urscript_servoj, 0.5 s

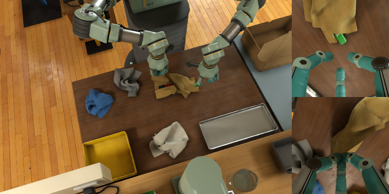R joints 118 26 -116 107 136 -85 96, 463 -108 939, 0 0 -100, 100 0 0, 0, tips 0 -7 148, 7 5 148, -4 4 147. L joints 107 21 -116 89 131 -84 86, 539 106 877, 0 0 -100, -100 -1 0, 32, tips 0 24 146, 20 -12 147, -21 -12 146. Torso joints 281. Base. Camera 1037 -252 1953, -42 5 -91, 27 96 -7
servoj([2.0663, 0.4525, -2.0287, 1.8672, 2.3688, -1.4788, 1.6784]) # right
rq_move(255) # right
set_thumb([0.000, -0.007, 0.148]) # right
set_index([0.007, 0.005, 0.148]) # right
set_middle([-0.004, 0.004, 0.147]) # right
servoj([1.8734, 0.3710, -2.0323, 1.5506, 2.2935, -1.4737, 1.4995]) # left
rq_move(198) # left
set_thumb([0.000, 0.024, 0.146]) # left
set_index([0.020, -0.012, 0.147]) # left
set_middle([-0.021, -0.012, 0.146]) # left
set_torso([0.281])
set_base([0.000, 0.000, 0.0000])

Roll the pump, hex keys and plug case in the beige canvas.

servoj([2.0947, 0.4839, -2.0434, 2.0484, 2.3048, -1.4112, 1.7923]) # right
rq_move(198) # right
set_thumb([0.000, 0.018, 0.131]) # right
set_index([-0.024, -0.013, 0.123]) # right
set_middle([0.023, -0.014, 0.122]) # right
servoj([1.9069, 0.4223, -2.0426, 1.6515, 2.2815, -1.4630, 1.5380]) # left
set_index([0.021, -0.013, 0.147]) # left
set_middle([-0.020, -0.012, 0.146]) # left
set_base([0.000, 0.000, 0.0002])
